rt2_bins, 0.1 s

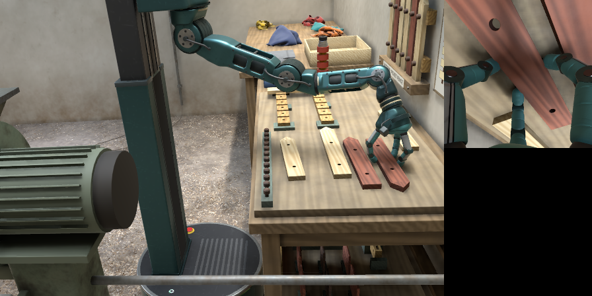R 678 -212 802, 0 0 -100, -50 86 0, 59, tips 0 -35 152, 40 23 152, -27 16 152. Base. Camera 347 -1400 1401, -13 90 -42, 99 11 -9

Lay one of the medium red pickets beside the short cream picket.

0 128 128 128 128 128 128 182 128 128 128 128 128 128 128 128 128 128 128 128
